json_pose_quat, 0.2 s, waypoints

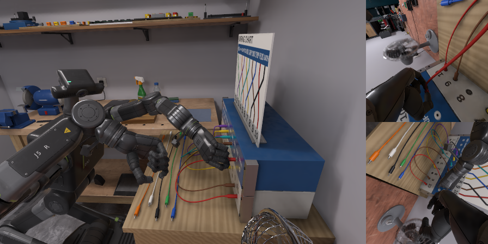R 511 -338 197, 56 -61 -56, 54 78 -31, 12, tips 17 28 107, 17 66 108, 6 43 74, -10 41 66, -21 39 59. L 707 -169 141, 90 6 -43, 1 99 16, 1, tips 18 -35 106, 19 -57 108, 7 -44 63, -10 -42 56, -22 -42 51. Base. Camera 613 -694 513, -9 91 -41, 100 8 -4
{"right": {"position": [0.511, -0.338, 0.197], "rotation": [0.388, 0.196, 0.860, -0.266], "gripper": 0.012, "thumb": [0.017, 0.028, 0.107], "index": [0.017, 0.066, 0.108], "middle": [0.006, 0.043, 0.074], "ring": [-0.010, 0.041, 0.066], "little": [-0.021, 0.039, 0.059]}, "left": {"position": [0.707, -0.169, 0.141], "rotation": [0.529, 0.045, 0.845, 0.065], "gripper": 0.001, "thumb": [0.018, -0.035, 0.106], "index": [0.019, -0.057, 0.108], "middle": [0.007, -0.044, 0.063], "ring": [-0.010, -0.042, 0.056], "little": [-0.022, -0.042, 0.051]}, "base": [0.000, 0.000, 0.000]}

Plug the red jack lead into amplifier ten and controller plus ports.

{"right": {"position": [0.511, -0.338, 0.196], "rotation": [0.388, 0.195, 0.861, -0.267], "middle": [0.006, 0.044, 0.073]}, "left": {"position": [0.716, -0.165, 0.140], "rotation": [0.529, 0.041, 0.845, 0.068], "gripper": 0.000, "thumb": [0.020, -0.054, 0.094], "index": [0.023, -0.037, 0.094], "little": [-0.021, -0.041, 0.052]}}
